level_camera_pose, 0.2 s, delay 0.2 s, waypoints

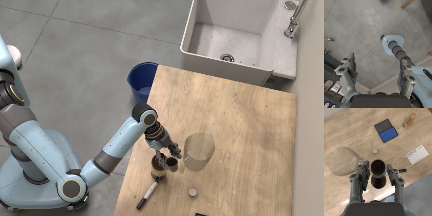R 99 1220 518, 44 84 -33, -62 2 -78, 46. L -543 1021 1228, 0 100 0, 53 0 -85, 104. Camera 2307, 5 85 52, 100 -5 0
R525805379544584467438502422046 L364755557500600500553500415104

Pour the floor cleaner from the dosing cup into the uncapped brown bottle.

R524805380545583467438502422041
